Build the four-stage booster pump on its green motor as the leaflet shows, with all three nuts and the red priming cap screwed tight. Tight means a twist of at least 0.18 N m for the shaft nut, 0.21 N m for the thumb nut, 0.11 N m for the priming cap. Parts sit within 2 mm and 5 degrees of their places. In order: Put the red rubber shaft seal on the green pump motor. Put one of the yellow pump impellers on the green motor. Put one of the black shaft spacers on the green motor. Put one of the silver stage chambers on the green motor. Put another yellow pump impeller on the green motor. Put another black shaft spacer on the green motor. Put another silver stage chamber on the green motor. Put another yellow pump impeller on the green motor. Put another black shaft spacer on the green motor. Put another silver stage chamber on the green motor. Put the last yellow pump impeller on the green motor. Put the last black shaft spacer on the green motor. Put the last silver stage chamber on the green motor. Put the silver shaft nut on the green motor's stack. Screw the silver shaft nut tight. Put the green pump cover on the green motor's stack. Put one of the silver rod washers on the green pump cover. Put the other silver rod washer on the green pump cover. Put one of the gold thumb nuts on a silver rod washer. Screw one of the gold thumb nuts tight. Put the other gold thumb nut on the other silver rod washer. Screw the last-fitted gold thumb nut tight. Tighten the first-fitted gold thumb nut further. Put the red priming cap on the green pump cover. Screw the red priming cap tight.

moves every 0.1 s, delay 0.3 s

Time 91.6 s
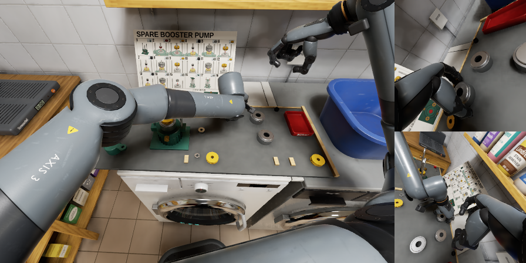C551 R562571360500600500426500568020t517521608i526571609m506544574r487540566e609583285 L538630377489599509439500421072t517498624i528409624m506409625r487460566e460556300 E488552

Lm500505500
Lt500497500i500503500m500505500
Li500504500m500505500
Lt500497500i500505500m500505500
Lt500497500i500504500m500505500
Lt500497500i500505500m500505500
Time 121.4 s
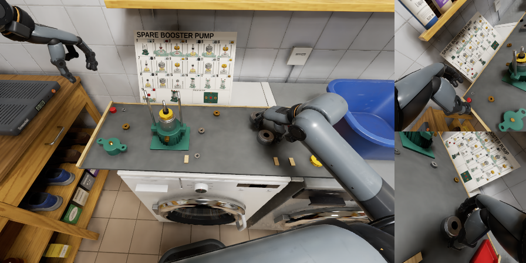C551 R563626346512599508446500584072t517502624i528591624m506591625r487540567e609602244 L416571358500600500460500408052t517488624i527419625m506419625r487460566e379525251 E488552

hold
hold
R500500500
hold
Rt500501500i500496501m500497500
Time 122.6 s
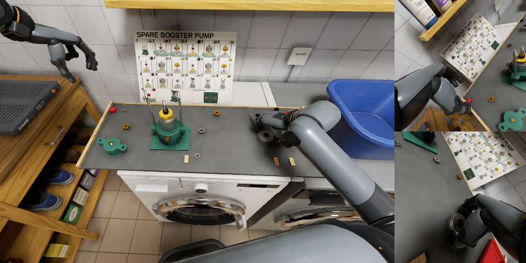C551 R563631346512599508446500584063t517505624i527584625m506585625r487540567e608603243 L416571358500600500460500408052t517488624i527419625m506419625r487460566e379525251 E488552

Rt500503500i500495500m500495500
Rt500504500i500495500m500495500
Rt500500499i500499500m500499500
Rt500504500i500499500m500498499r500500499
Rt500509500i500497500m500497499r500500497
Rt500512500i500496500m500495499
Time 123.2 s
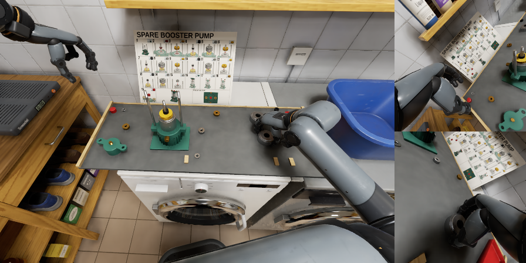C551 R563631346512599508446500584053t517508624i526578625m506577625r487540567e608603243 L416571358500600500460500408052t517488624i527419625m506419625r487460566e379525251 E488552

Ri500496499r500500497
R499499500t501512499i500493499m500493499r500500497
R500496500r500500497
R500488500r500500497
R499479501r500500497
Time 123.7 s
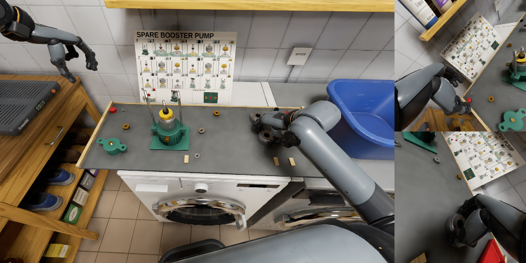C551 R563631346512599508446500584051t517510624i526578625m506577625r487540563e608603243 L416571358500600500460500408052t517488624i527419625m506419625r487460566e379525251 E488552

R494472507499501500500
R488468514499502500500r500501497
R481469523499502499500
R475471530499503499500
R471471533500503500500i500495499r500501499
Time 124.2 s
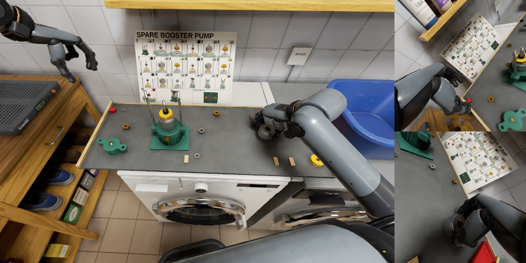C551 R561621348512599507447500585051t517510624i526577625m506577625r487540559e609602248 L416571359500600500460500408052t517488624i527419625m506419625r487460566e379525251 E488552

R469472533500503500500
R467473531500504500500
R466473529501504501500e475492548
R463473526501504501500
R461473523501505500500
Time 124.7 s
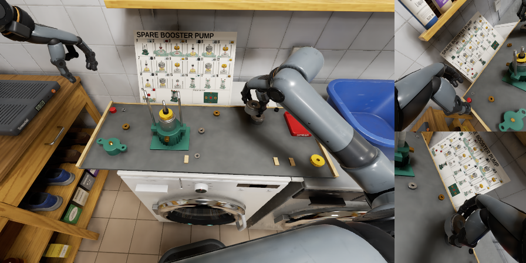C551 R547606364514599505452502588051t517510624i526577624m506577625r487542557e606597275 L416571358500600500460500408052t517488624i527419625m506419625r487460566e379525251 E488552

R459472517501505500500
R457472511501505500500
R456473503501505500500
R455475496501505500500
R455477488501505501500
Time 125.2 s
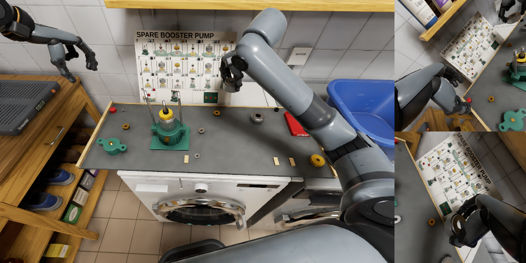C551 R527591376514599504461502592051t517510624i526577624m506577625r487542556e590591300 L416571358500600500460500408052t517488624i527419625m506419625r487460566e379525251 E488552

R456478482501505501500
R457480477500504500500e472484517
R459482473500503500500e481472517
R460484470500503500500e488467515
R461487468500503500500e487464514
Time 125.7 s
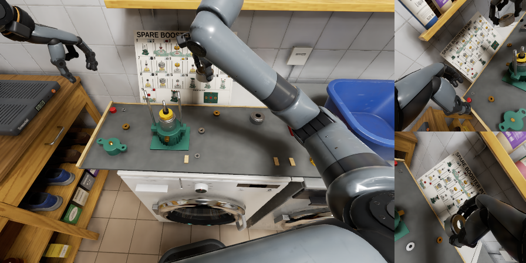C551 R503579371514599504470500595051t517510624i526577624m506577625r486542556e572584313 L416571358500600500460500408052t517488624i527419625m506419625r487460566e379525251 E488552

R462491466500503500500e485464512
R463496466500502501500e485467509
R470507472500502501500e487472506
R479517480e495480503
R490520490e501487501
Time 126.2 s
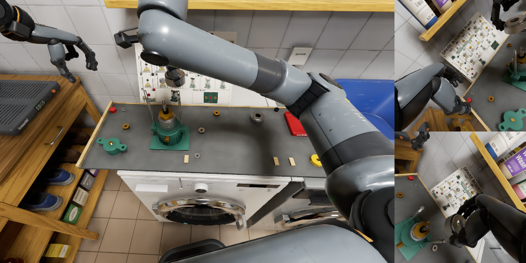C551 R481572354514599503476500597051t517510624i526577624m506577625r486542556e563567322 L416571358500600500460500408052t517488624i527419625m506419625r487460566e379525251 E488552

R498518497e505490500
R501511500e504494500
R501503500500500500500
hold
R499499499
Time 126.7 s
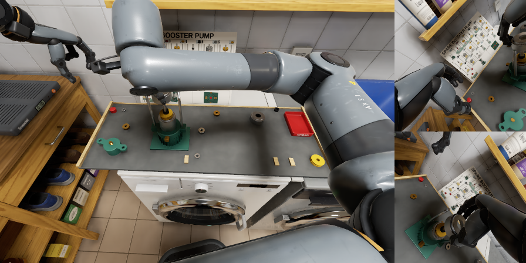C551 R473581347514599503477500597051t517510624i526577624m506577625r487542556e561556323 L416571358500600500460500408052t517488624i527419625m506419625r487460566e379525251 E488552

hold
hold
R500503502
R500506502e502494500
R500507501e503491500
R501507500501501500500e502495500
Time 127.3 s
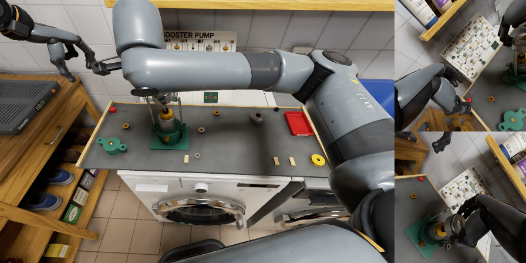C551 R473581347514599503477500597051t517510624i526577624m506577625r486542556e561555323 L416571358500600500460500408052t517488624i527419625m506419625r487460566e379525251 E488552

R501512500e501501500
R500517500500500500500e501504500
R500525500
R500529500
R500525500
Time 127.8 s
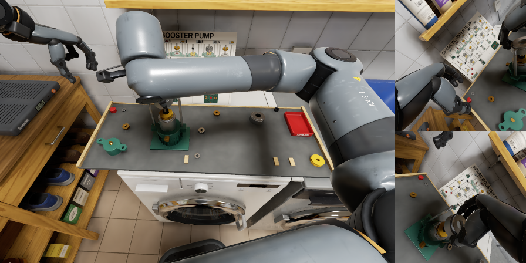C551 R473586348514599504478500598051t517510624i526577624m506577625r486542556e562554323 L416571358500600500460500408052t517488624i527419625m506419625r487460566e379525251 E488552

R501517500500500499500
R501509500
R500506499
R500504500
R500503500
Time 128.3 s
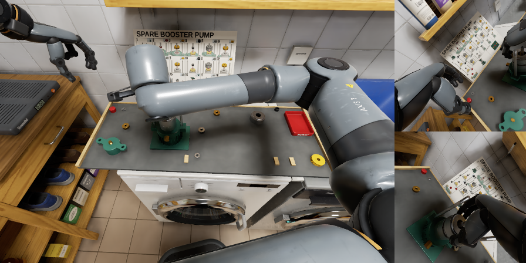C551 R473598348515599503478500597051t517510624i526577624m506577625r486542556e563559322 L416571358500600500460500408052t517488624i527419625m506419625r487460566e379525251 E488552

hold
hold
hold
Rt500506500i500497500m500497499
Rt500499500i500499500m500499500
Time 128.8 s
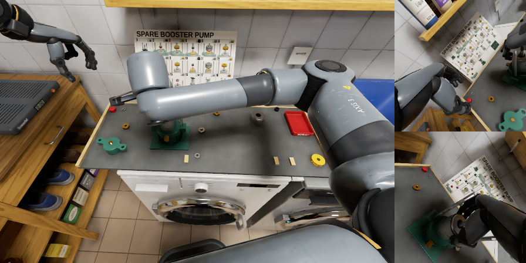C551 R473600348515599503478500597051t517510624i526577624m506577625r486542556e563560322 L416571358500600500460500408052t517488624i527419625m506419625r487460566e379525251 E488552

Ri500501500m500501500
Rt500499500i500502500m500502500
Rt500499500i500503500m500503500
Rt500498500i500503500m500503500
Rt500494500i501509500m500510500r500499504
Rt500495500r500499505
Rt500499500r500499505
Rr500499506
R500493500t500502500r500499505
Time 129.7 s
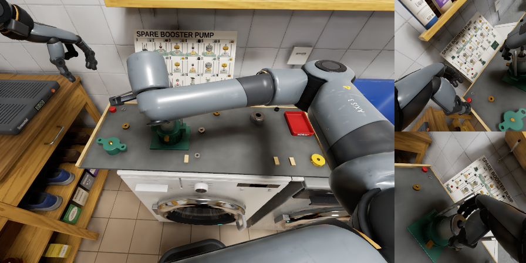C551 R473600348515599503478500597064t517504624i527585625m506585625r487542558e563560322 L416571358500600500460500408052t517488624i527419625m506419625r487460566e379525251 E488552

R500480500499500500500
R500467500r500500502
R500457500e495480502
R505455501e501476501
R514460505500501499500e511471498
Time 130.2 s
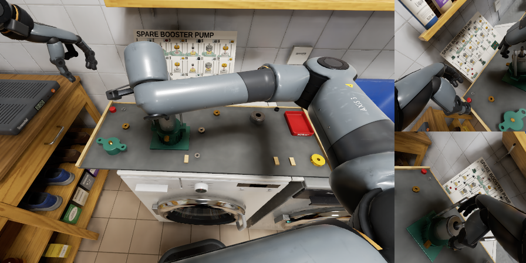C551 R473594348515599502478501597067t517505624i527588625m506589625r487540566e563558323 L416571358500600500460500408052t517488624i527419625m506419625r487460566e379525251 E488552

R528474510500502499500e524476494
R541490515500503500500e539488489
R549503517500503501500
R551509517500503501500
R551510517500504501500
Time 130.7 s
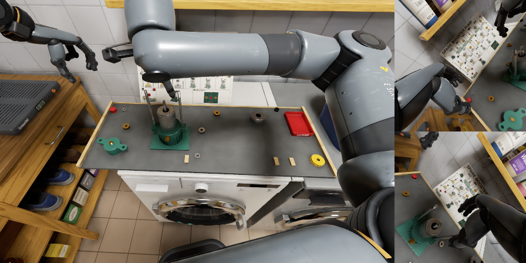C551 R482576351516599502480501598067t517505624i527588625m506589625r487540567e568547322 L416571358500600500460500408052t517488624i527419625m506419625r487460566e380525251 E488552

R550511516500504500500
R550512514500504500500
R550513512500504501500
R551513511500505501500
R551514509500505501500
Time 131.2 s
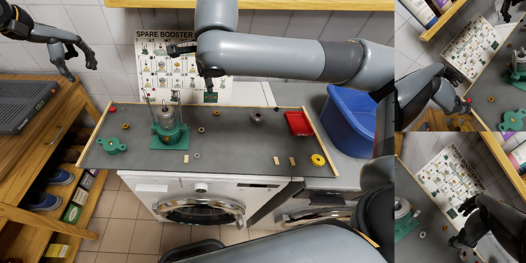C551 R509581359514599502486500599067t517505624i527588625m506589625r487540567e591547311 L416571358500600500460500408052t517488624i527419625m506419625r487460566e379525251 E488552

R551515506500505501500
R551517503500506500500
R550517499500506501500
R550518496500506501500
R549519491500507501500
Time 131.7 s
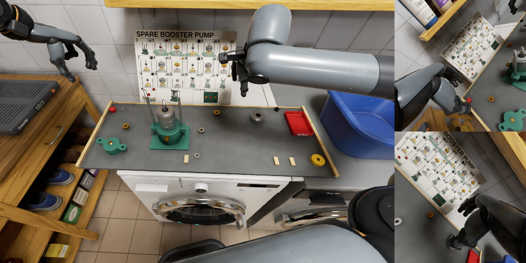C551 R537588364513599500495500600067t517505624i527588625m506589625r487540567e609545293 L416571358500600500460500408052t517488624i527419625m506419625r487460566e379525251 E488552

R548520487500507501500
R546520483500507501500
R544520479501507501500
R542521474501506501500
R540521470500506501500
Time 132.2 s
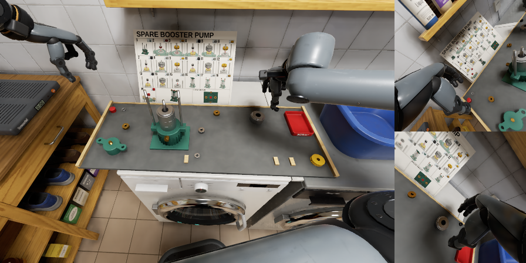C551 R563599360510599499507500600067t517505624i527588625m506589625r487540567e617534272 L416571358500600500460500408052t517488624i527419625m506419625r487460566e379525251 E488552

R534520471500506501500
R527517475500505501500
R523514478500504501500e488479488
R523515476500504501500e483474494
R526519469500504500500e485479492
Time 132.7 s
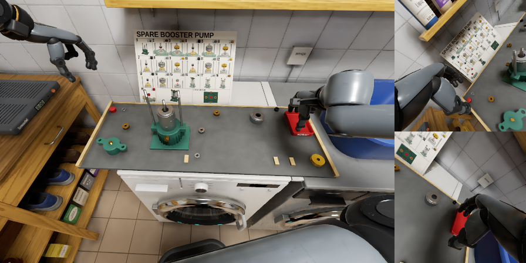C551 R584610345508600499518499598067t517505624i527588625m506589625r487540567e614518253 L416571359500600500460500408052t517488624i527419625m506419625r487460566e379525251 E488552

R528522464499504500500
R526522465499503501500
R522521471500503501500
R517519478
R510515486500501500500
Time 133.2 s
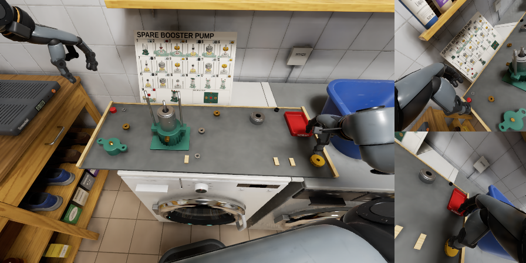C551 R598620329507600498526500597067t517505624i527588625m506589625r487540567e608509246 L416572358500600500460500408052t517488624i527419625m506419625r487460566e380525251 E488552

R504507494
hold
R500500500
hold
R501502500
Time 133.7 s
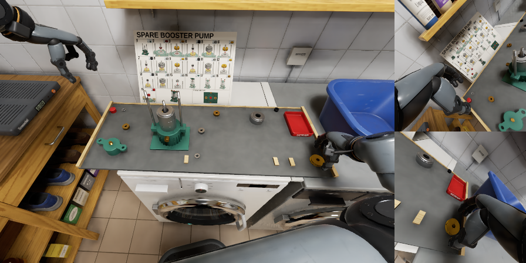C551 R604628321506600499528500596067t517505624i527588625m506589625r487540567e610513242 L416571358500600500460500408052t517488624i527419625m506419625r487460566e379525251 E488552

R501507501500499501500
R500511501
R500512501500499500500
R500511500
R500508500
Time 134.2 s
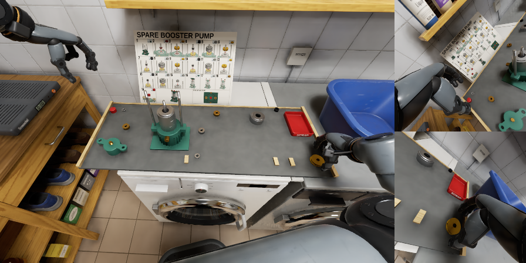C551 R604630321506600498528500596067t517505624i527588625m506589625r487540567e610514242 L416571358500600500460500408052t517488624i527419625m506419625r487460566e379525251 E488552

R500505500
R500503500
hold
hold
R500500500t500501500i500498500m500498499
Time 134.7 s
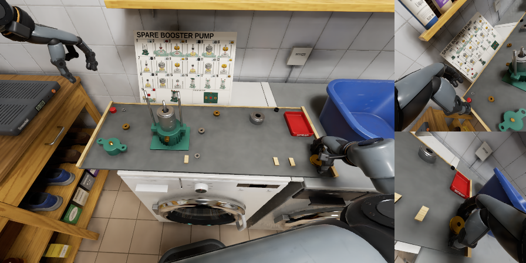C551 R604634321506600499527500596067t517505624i527588625m506589625r487540567e613517245 L416571358500600500460500408052t517488624i527419625m506419625r487460566e379525251 E488552

Rt500505500i499494500m500495500
Rm500495500
R500499499t500504500m500495500
Rt500504500i499495500m500495500
Rt500504500i499495500m500495500
Rt500504500i500495500m500495500
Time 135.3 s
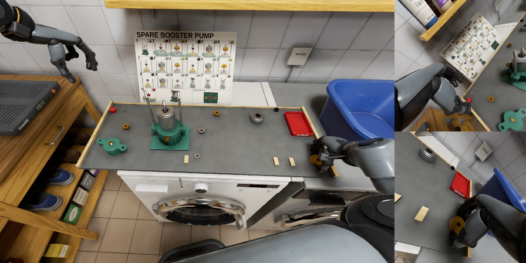C551 R604634321506600499527500596061t517508624i527585624m506585625r487540567e613517245 L416571358500600500460500408052t517488624i527419625m506419625r487460566e379525251 E488552

Rt500504500i500495500m500495500
R500500500t500504500i500495500m500495500
Rt500504500i500495500m500495500
Rt500504500i500495500m500495500
R500498501t500504500i500495500m500495500
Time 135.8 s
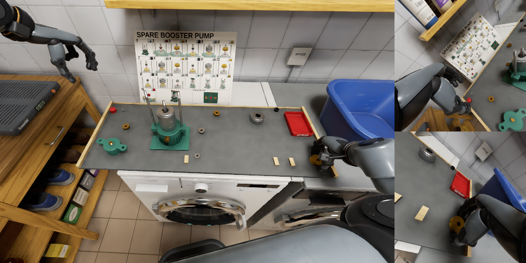C551 R604634321506600498527500596048t517513624i526577625m506577625r487540567e613517245 L416571358500600500460500408052t517488624i527419625m506419625r487460566e379525251 E488552

R498491503t500501500i500495500m500495500
R495483507500499500500t500503500i500499500m500499500
R488478516500497499500t501510498i500498499m500497498r500500498
R482477525500496499500t501517497i500495499m500495498r500500497
R476477531500495500500t501517497i499493499m500493498
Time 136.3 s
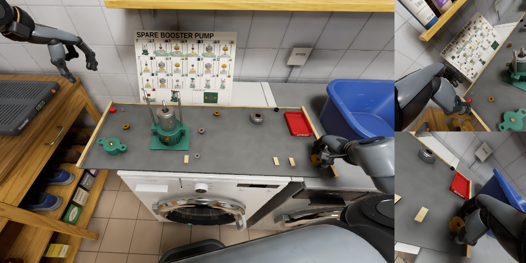C551 R604632322506600498527500596038t517516624i526572625m506571625r487540567e612516244 L416571358500600500460500408052t517488624i527419625m506419625r487460566e379525251 E488552

R472477535500494500500t501516497i499491498m500491497r500500497
R471476536500493500500i499490498r500500497
R470475535500493500500
R468475533500493500500i499491498m500492498r500500497
R465476531500492500500
